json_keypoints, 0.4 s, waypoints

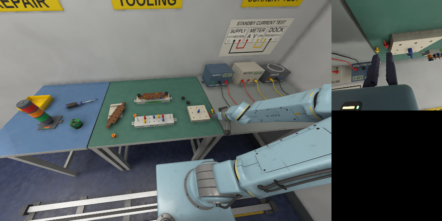R 386 -160 58, 57 11 -81, -19 98 0, 16. Base. Camera 17 177 585, 64 -6 -77, -10 -100 0
{"arm": {"points": [318.1, -174.0, 155.8, 389.8, -177.7, 57.9, 382.9, -142.7, 58.1]}, "base": [0.0, 0.0, 0.000]}

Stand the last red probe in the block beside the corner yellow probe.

{"arm": {"points": [343.4, -168.9, 113.1, 415.0, -173.4, 15.3, 408.5, -138.3, 15.4]}, "base": [0.0, 0.2, 0.000]}
